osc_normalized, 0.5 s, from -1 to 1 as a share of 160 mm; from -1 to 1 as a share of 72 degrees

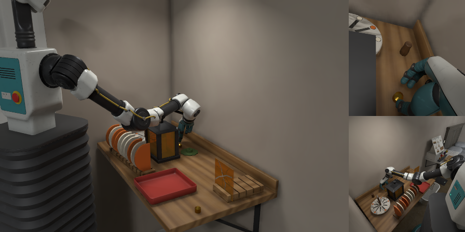R 591 -325 52, -10 18 -98, 88 47 0, 29, tips 15 25 124, 24 69 125, 6 69 125, -10 40 66, -21 39 59. Base. Camera -804 -1035 666, 84 45 -30, 47 -88 -1

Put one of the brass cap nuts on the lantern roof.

[0.001, 0.007, -0.178, 0.000, -0.005, 0.000, 0.38, 0.000, 0.000, 0.000, 0.000, 0.000, 0.000, 0.000, 0.000, 0.000, 0.000, 0.000, 0.000, 0.000, 0.000, 0.000, 0.000, 0.000, 0.000]
